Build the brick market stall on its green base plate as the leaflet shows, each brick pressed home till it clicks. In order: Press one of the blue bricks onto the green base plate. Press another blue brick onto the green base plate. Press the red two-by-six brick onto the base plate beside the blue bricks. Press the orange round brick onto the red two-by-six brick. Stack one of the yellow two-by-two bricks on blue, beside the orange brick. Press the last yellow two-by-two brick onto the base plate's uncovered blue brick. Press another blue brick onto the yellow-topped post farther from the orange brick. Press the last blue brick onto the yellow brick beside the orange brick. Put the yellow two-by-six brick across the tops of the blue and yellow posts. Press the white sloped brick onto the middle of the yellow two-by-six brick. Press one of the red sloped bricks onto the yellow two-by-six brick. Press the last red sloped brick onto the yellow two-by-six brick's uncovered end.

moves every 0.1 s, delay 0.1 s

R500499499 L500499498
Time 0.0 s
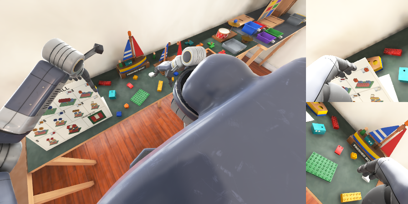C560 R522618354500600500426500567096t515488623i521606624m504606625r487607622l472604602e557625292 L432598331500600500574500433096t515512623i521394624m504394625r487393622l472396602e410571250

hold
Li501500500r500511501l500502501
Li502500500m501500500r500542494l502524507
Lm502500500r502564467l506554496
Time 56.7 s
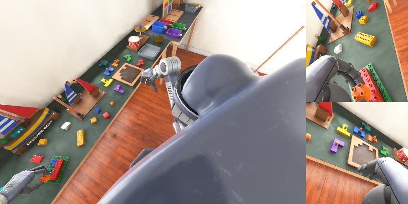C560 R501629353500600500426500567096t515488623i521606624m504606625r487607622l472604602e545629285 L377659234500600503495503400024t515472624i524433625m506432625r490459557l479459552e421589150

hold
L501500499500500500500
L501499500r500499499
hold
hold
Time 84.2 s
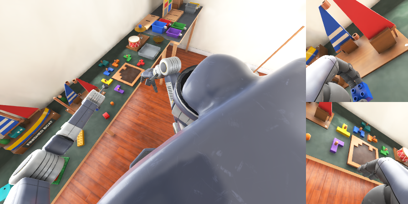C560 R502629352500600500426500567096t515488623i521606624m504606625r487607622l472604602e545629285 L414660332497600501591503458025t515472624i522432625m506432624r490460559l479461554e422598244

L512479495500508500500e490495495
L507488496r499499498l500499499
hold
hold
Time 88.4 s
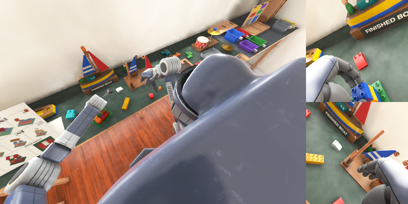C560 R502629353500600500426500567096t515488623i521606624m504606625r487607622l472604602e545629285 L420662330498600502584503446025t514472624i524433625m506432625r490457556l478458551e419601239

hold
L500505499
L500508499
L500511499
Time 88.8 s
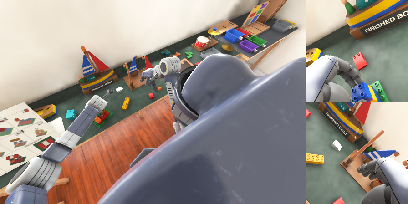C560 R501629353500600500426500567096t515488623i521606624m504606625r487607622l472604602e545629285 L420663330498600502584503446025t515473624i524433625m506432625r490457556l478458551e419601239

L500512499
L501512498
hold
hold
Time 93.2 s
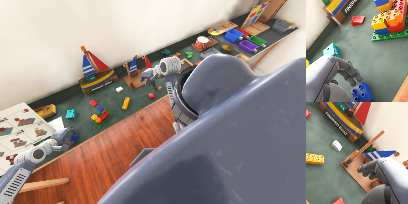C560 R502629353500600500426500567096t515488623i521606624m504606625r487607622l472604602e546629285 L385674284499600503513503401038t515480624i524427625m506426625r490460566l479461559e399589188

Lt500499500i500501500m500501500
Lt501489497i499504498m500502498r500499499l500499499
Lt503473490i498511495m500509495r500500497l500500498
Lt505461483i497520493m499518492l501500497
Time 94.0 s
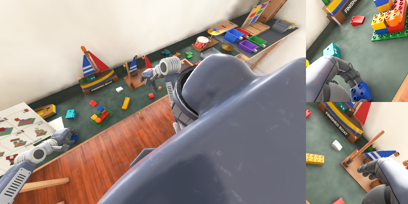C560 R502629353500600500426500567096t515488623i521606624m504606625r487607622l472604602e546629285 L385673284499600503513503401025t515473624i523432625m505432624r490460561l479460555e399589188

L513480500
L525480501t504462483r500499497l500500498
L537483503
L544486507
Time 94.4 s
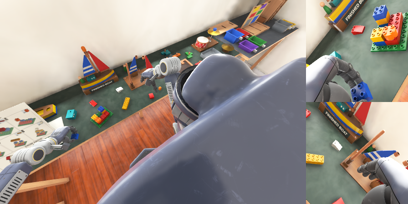C560 R502629353500600500426500567096t515488623i521606624m504606625r487607622l472604602e545629285 L390666285499600503513503401025t515473624i523433625m505433625r491460559l479460554e397584186

L543487515500497500500r499499498l500499498
L537488524500493500500
L526490528500485500500
L514491528500477500500r500498499l500499499e517530530
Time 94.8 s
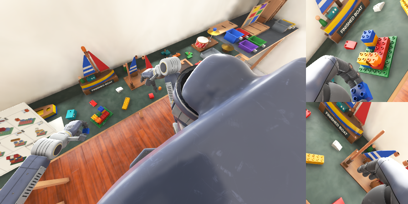C560 R502629353500600500426500567096t515488623i521606624m504606625r487607622l472604602e545629285 L408661292499600503518503402025t515473624i523433625m505433625r490459556l479459551e402594188

L506491526500474500500
L503492524500473500500
L502492524500473500500
L501492525501473501500
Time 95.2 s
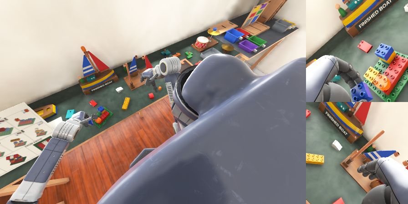C560 R502629353500600500426500567096t515488623i521606624m504606625r487607622l472604602e545629285 L412657305499600502557502418025t515473624i523433625m505433625r490457555l478458550e409605202

L500493526501475501500e508499545
L499495524500479500500e506493542
L499500516500487500500
L500506507500495501500
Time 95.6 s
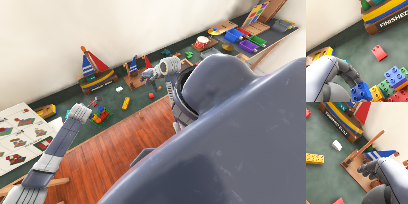C560 R501629352500600500426500567096t515488623i521606624m504606625r487607622l472604602e545629285 L411654316498600502581503442025t515473624i523433625m505433625r490457555l478458550e413605221

L500505501
L500502499501500500500
L500500499t503462483
hold
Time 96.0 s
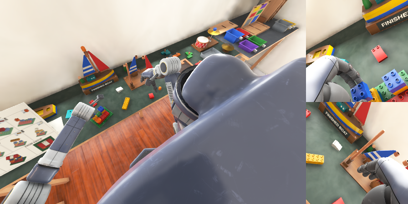C560 R502629353500600500426500567096t515488623i521606624m504606625r487607622l472604602e545629285 L411656317497600502583503444025t515473624i523433625m505433625r490457555l478458550e414605224

L500500499
L500502499500501500500
L500505499500501499500
L500508499500501499500
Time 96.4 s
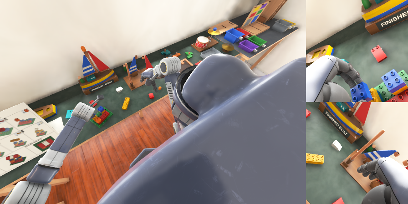C560 R502629353500600500426500567096t515488623i521606624m504606625r487607622l472604602e545629285 L411657317497600502582503444025t514473624i523433625m505432625r490457555l478458550e414606224

L500510499
L501509499
L501507499
L500505499
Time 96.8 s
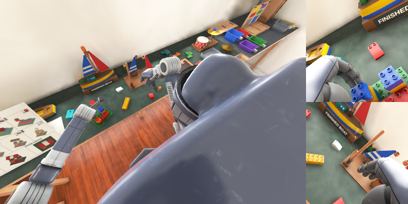C560 R502629353500600500426500567096t515488623i521606624m504606625r487607622l472604602e545629285 L411661317498600502582502443025t514473624i523433625m505432625r490457555l478458550e415607223

L500504499
hold
hold
L500505499
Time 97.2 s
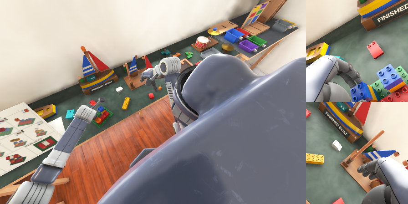C560 R502629353500600500426500567096t515488623i521606624m504606625r487607622l472604602e545629285 L411663317498600502582503443025t514473624i523433625m505432625r490457555l478458550e416607223

L500508499
L500511499
L500513499
Lt506462483
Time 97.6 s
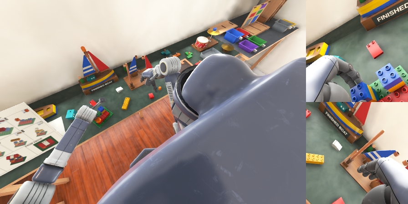C560 R501629353500600500426500567096t515488623i521606624m504606625r487607622l472604602e545629286 L410664318498600502582503443025t514473624i522433625m505433624r490457555l478458550e416608224

L500512498
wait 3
Rr500499500
Ri501500500m501500500r500480501l501492504
Ri502500500m502500500r501448487l503463506
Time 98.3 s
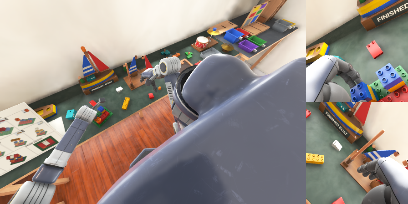C560 R501629353500600500426500567096t515488623i521606624m504606625r487607622l472604602e545629286 L410664318498600503582504443025t514473624i522433625m505433624r490457555l478458550e416608224

Rr502437457l507439486
Ri502500500r502456447l507444457
Rr502484459l505472452 L501512499
Rr501498486l501496470
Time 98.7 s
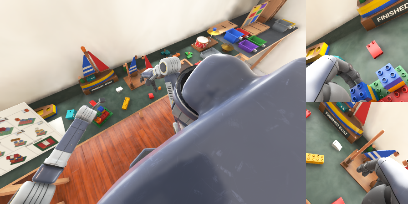C560 R501629353500600500426500567096t515488623i523605624m506606625r489541585l478543591e545629286 L410664318498600503582504443025t514473624i522433625m505433624r490457555l478458550e416608224

Rr500500498l500501493
Rr500500498l500500498 L501511499
Rr500501496l500500498 L501505499
Rl500500498 L501500499t504470489i499515495m500513495e497498500
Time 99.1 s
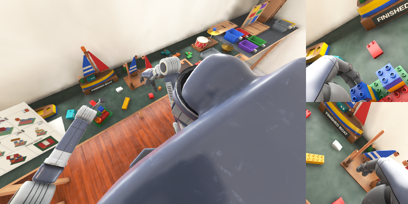C560 R501629353500600500426500567096t515488623i524605624m506606625r490540570l479539562e545629286 L410664318498600503582503443025t514473624i522433625m505433624r490457555l478458550e416608224

L501500499t501489498i500505499m500505499e497497500
L501500499t500501500i500499500m500499500
L501500498t500502500i499498500m500498500
Lt500503500i499497500m500497500
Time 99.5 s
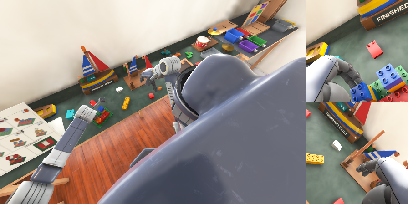C560 R501629353500600500426500567096t515488623i524605624m506606625r490540566l479539560e546629285 L411663317498600502582502443027t514475624i523432625m505432625r490457555l478458550e416607224

Lt500504500i500496500m500497500
Lt500508500i501492500m500492500r500502504l500502504
Lt500505500i501495500m501494500r500501503l500501503
Li501498500m501497500r500502507l501502506
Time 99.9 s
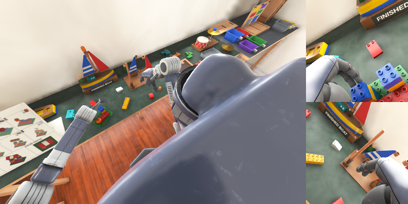C560 R502629353500600500426500567096t515488623i524605624m506606625r490540566l479539560e545629285 L411664317498600502582502443037t514479624i523427625m505427625r490457556l478459551e416607223

Lt501500500r500501504l501501503
R499501499t500504501i500493501m500496500 L500498499l500500502
R490506498500497500500t500512501i500485501m500488500 L500491499r500500502l500500502
R479513498500494500500t500511501i500486501m500488500 L501484498r500500502
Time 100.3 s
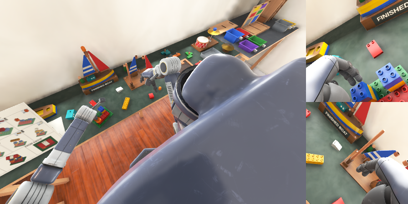C560 R502629353500600500426500567096t515488623i524605624m506606625r490540566l479539560e545629285 L411664317498600502582503443042t515482624i523425625m506424625r490459562l479461556e416607223

R470519497501490500500t500513500i500489500m500488500 L504483489500502500500
R465523496501487501500t500512500i500489500m500488500 L508487478500506500500r500500502l500500502
R462525495501484501500t500513500i500489500m500488500 L512495467500510499500r500500502e496508465
R460526494501482501500t500514500i500489500m500488500 L515502460499513499500e498509456
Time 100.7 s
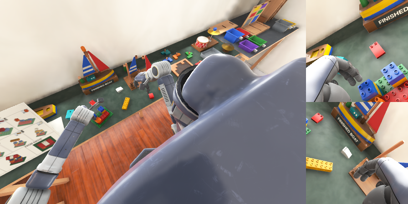C560 R489637352500600500417500556070t515504624i524587626m506590625r490540566l479539560e544629284 L413657312498600502580503440042t515482624i524425625m506424625r490459564l478461558e414608218

R460527494501481502500i500495500m501489500 L516508457499516500500l501500501e501508451
R461528494500482502500t500503500i500496500m501495500 L516512458499518500500e502503449
R464527495500484502500t500502500m500496500 L516514458499518499500e500496451
R467525496501487502500t500502500i500496500 L515515459499517499500e496489455
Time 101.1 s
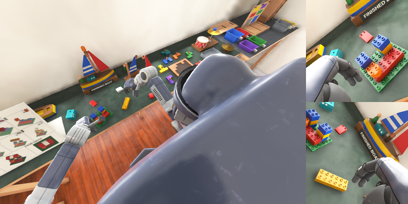C560 R471649350499600500405499531045t515517624i524577626m507577625r490540566l479539560e546628292 L420660295499600502563502423042t515482624i524425625m506424625r490459566l479461560e415611197

R473523496501491501500t501513498i499492498m500493498r500500498l500501498 L513515462499515500500
R480520497500495501500t500503500i500498500m500498500r500499500l500501500 L512514465499512500500
R490517498500498501500t500499500i500502500m500501500 L510511470499509499500
R498515499t499494501r500500501l500500501 L508508476499506499500
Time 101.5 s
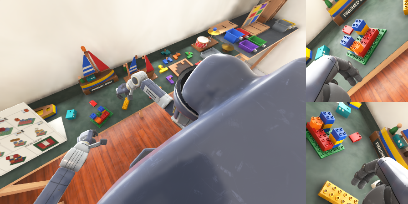C560 R459660348498600500401498517032t516524624i523571625m506572624r490540565l479539559e545626300 L426666278499600501544501410042t515482624i524425625m506424625r490459566l479461560e414606179

R501509499 L504505486499503500500
Ri500501500
L500500499
hold
